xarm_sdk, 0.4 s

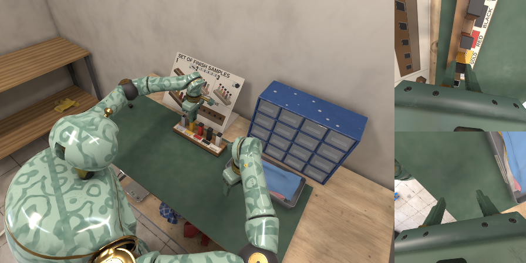R 505 -162 163, 0 0 -100, 100 0 0, 66. L 589 259 117, 1 0 -100, -93 -36 -1, 20. Base. Camera 137 -433 884, 40 57 -72, 85 -53 5
right.set_servo_cartesian([504.8, -162.1, 162.6, -179.7, -0.1, 89.8])
right.set_gripper_position(512)
left.set_servo_cartesian([588.9, 259.3, 116.6, -179.6, -0.2, -68.6])
left.set_gripper_position(154)
base.move(0.0, 0.0, 0.0)

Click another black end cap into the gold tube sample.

right.set_servo_cartesian([505.0, -162.1, 161.8, -179.7, -0.1, 89.8])
left.set_servo_cartesian([589.1, 258.9, 113.7, -179.6, -0.1, -68.6])
left.set_gripper_position(88)
base.move(0.0, -0.1, 0.0)
